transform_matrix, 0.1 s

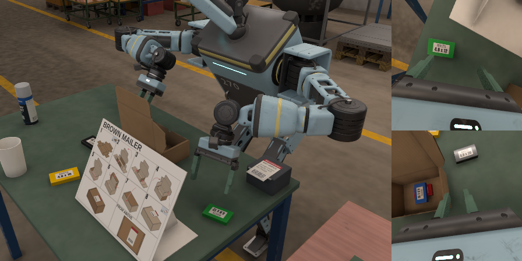R 479 -179 109, 62 3 -78, 4 -100 0, 32. L 565 294 75, 38 9 -92, 24 -97 1, 104. Base. Camera 1153 882 727, -58 -64 -50, -74 67 0
right matrix: 0.780 0.043 0.624 0.479 0.031 -0.999 0.030 -0.179 0.625 -0.004 -0.781 0.109; gripper: 0.032
left matrix: 0.895 0.238 0.377 0.565 0.223 -0.971 0.085 0.294 0.386 0.008 -0.922 0.075; gripper: 0.104
base: 0.000 0.000 0.000

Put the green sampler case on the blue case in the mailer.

right matrix: 0.782 0.041 0.622 0.474 0.031 -0.999 0.027 -0.199 0.622 -0.002 -0.783 0.110
left matrix: 0.905 0.288 0.312 0.586 0.274 -0.957 0.091 0.335 0.325 0.003 -0.946 0.062; gripper: 0.108
